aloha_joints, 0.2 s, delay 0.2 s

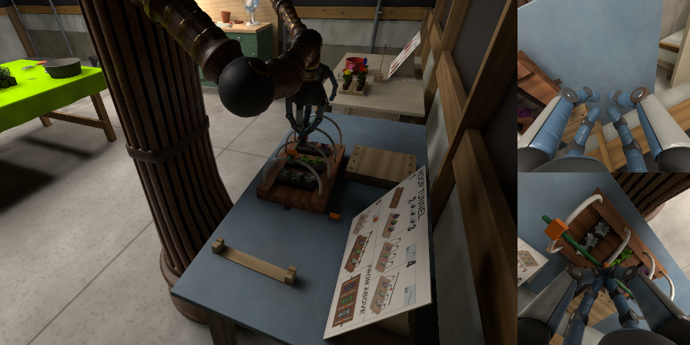R joints 24 58 -104 115 55 -93 4, 441 59 1039, 0 0 -100, 0 100 0, 4, tips 0 -12 178, 12 0 178, 0 12 178, -13 0 178. L joints 95 76 -137 131 19 -67 -7, 432 458 999, 35 21 -91, -38 92 6, 26, tips 0 23 179, 23 0 179, 0 -23 179, -23 0 179. Torso joints 600. Base. Camera 679 -824 1510, -35 73 -58, 91 40 -4
[1.659, 1.321, -2.383, 2.285, 0.340, -1.167, -0.121, 0.13, 0.000, 0.023, 0.179, 0.023, 0.000, 0.179, 0.000, -0.023, 0.179, -0.023, 0.000, 0.179, 0.422, 1.004, -1.816, 2.011, 0.962, -1.617, 0.074, 0.02, 0.000, -0.012, 0.178, 0.012, 0.000, 0.178, 0.000, 0.012, 0.178, -0.013, 0.000, 0.178, 0.600, 0.000, 0.000, 0.000]

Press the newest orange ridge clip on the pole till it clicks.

[1.658, 1.321, -2.382, 2.285, 0.340, -1.167, -0.121, 0.14, 0.000, 0.023, 0.179, 0.023, 0.000, 0.179, 0.000, -0.023, 0.179, -0.023, 0.000, 0.179, 0.424, 0.996, -1.826, 1.999, 0.951, -1.606, 0.068, 0.00, 0.000, -0.010, 0.177, 0.008, 0.000, 0.176, 0.000, 0.009, 0.176, -0.010, 0.000, 0.177, 0.600, 0.000, 0.000, 0.000]
